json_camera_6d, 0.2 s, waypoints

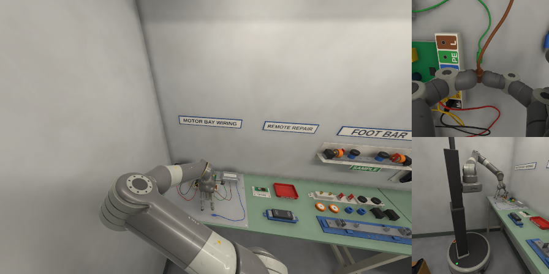R 27 351 884, 15 68 71, -18 73 -66, 4, tips 0 -16 158, 30 94 176, 0 12 161, -30 106 172. Base. Camera 1741, 0 -80 -60
{"arm": {"position": [0.027, 0.351, 0.884], "rotation": [0.972, 0.030, -0.234, -0.182, 0.728, -0.661], "gripper": 0.004, "thumb": [0.000, -0.016, 0.158], "index": [0.030, 0.094, 0.176], "middle": [0.000, 0.012, 0.161], "ring": [-0.030, 0.106, 0.172]}, "base": [0.000, 0.000, 0.000]}

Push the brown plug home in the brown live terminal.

{"arm": {"position": [0.034, 0.341, 0.891], "rotation": [0.940, -0.186, -0.285, -0.056, 0.743, -0.667], "gripper": 0.000, "thumb": [0.000, 0.007, 0.143], "index": [0.030, 0.095, 0.176], "middle": [0.000, -0.022, 0.134], "ring": [-0.030, 0.108, 0.170]}, "base": [0.000, 0.000, 0.000]}
